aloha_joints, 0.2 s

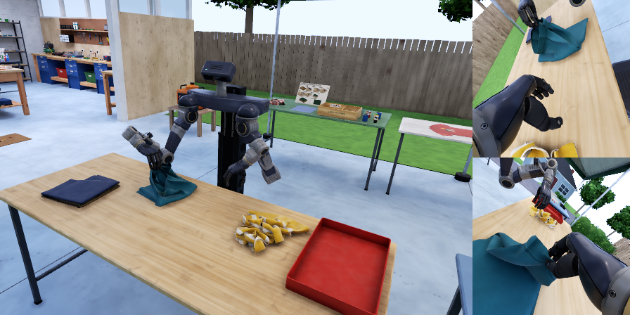R joints 22 38 -11 91 74 -113 -58, 455 -124 962, 2 35 -94, 5 94 35, 0, tips 17 44 122, 22 59 126, 3 56 125, -12 50 122, -28 52 109. L joints 82 38 -49 117 80 -115 -47, 330 290 936, 0 0 -100, -46 89 0, 57, tips 15 -11 124, 21 -83 126, 4 -83 125, -12 -84 122, -28 -85 109. Torso joints 545. Base. Camera 1528 967 1627, -81 -46 -37, -51 86 4
[1.431, 0.657, -0.857, 2.039, 1.390, -2.012, -0.818, 0.59, 0.015, -0.011, 0.124, 0.021, -0.083, 0.126, 0.004, -0.083, 0.125, -0.012, -0.084, 0.122, -0.028, -0.085, 0.109, 0.378, 0.665, -0.192, 1.586, 1.292, -1.968, -1.014, 0.00, 0.017, 0.044, 0.122, 0.022, 0.059, 0.126, 0.003, 0.056, 0.125, -0.012, 0.050, 0.122, -0.028, 0.052, 0.109, 0.545, 0.000, 0.000, 0.000]

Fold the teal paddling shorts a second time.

[1.430, 0.657, -0.857, 2.039, 1.390, -2.012, -0.817, 0.59, 0.015, -0.011, 0.124, 0.021, -0.082, 0.126, 0.004, -0.083, 0.125, -0.012, -0.084, 0.122, -0.028, -0.086, 0.109, 0.495, 0.633, -0.271, 1.548, 1.347, -1.946, -1.099, 0.00, 0.017, 0.062, 0.114, 0.020, 0.043, 0.120, 0.004, 0.049, 0.122, -0.012, 0.050, 0.122, -0.028, 0.052, 0.109, 0.545, 0.000, 0.000, 0.000]
